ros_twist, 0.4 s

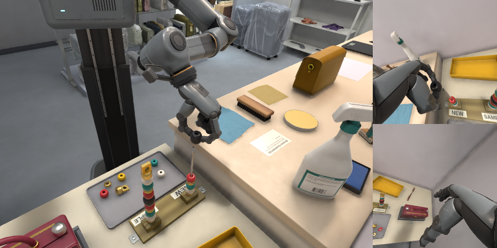R 549 -130 551, 0 0 -100, 100 0 0, 96, tips 17 -13 122, 29 106 123, 6 107 125, -18 107 121. L 573 242 235, 13 -11 -98, -59 -81 2, 12, tips 17 -26 108, 26 -64 109, 6 -45 64, -13 -42 57. Base. Camera 977 97 606, -76 22 -61, 24 97 4

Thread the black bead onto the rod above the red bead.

right_twist: {linear: {x: 0.000, y: 0.000, z: 0.000}, angular: {x: 0.00, y: 0.00, z: 0.00}}
right_gripper: {position: 0.096}
right_thumb: {thumb_x: 0.000, thumb_y: 0.000, thumb_z: 0.000}
right_index: {index_x: 0.000, index_y: 0.000, index_z: 0.000}
right_middle: {middle_x: 0.000, middle_y: 0.000, middle_z: 0.000}
right_ring: {ring_x: 0.000, ring_y: 0.000, ring_z: 0.000}
left_twist: {linear: {x: 0.003, y: 0.003, z: 0.001}, angular: {x: 0.00, y: 0.01, z: -0.02}}
left_gripper: {position: 0.000}
left_thumb: {thumb_x: 0.000, thumb_y: 0.000, thumb_z: 0.000}
left_index: {index_x: 0.000, index_y: 0.000, index_z: 0.000}
left_middle: {middle_x: 0.000, middle_y: 0.000, middle_z: 0.000}
left_ring: {ring_x: 0.000, ring_y: 0.000, ring_z: 0.000}
cmd_vel: {linear: {x: 0.000, y: 0.000}, angular: {z: 0.000}}
